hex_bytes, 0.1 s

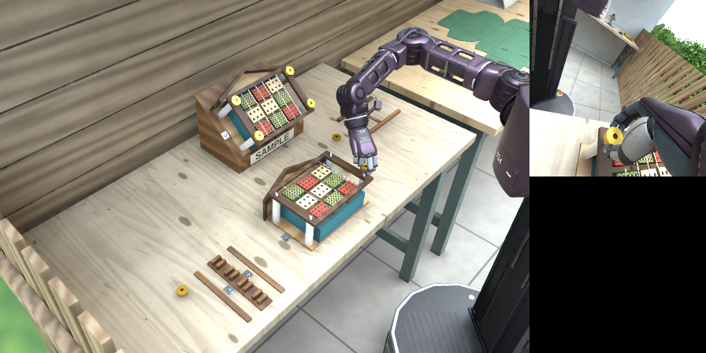R 275 939 1067, 6 100 1, 27 0 -96, 22, tips 13 21 104, 20 55 105, 6 56 105, -8 36 47, -18 35 43. Base. Camera 1076, 0 67 74, 100 0 0

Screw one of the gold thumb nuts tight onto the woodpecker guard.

8047FF81380883F801E99800800800800800800800800800800800800800800800800800800
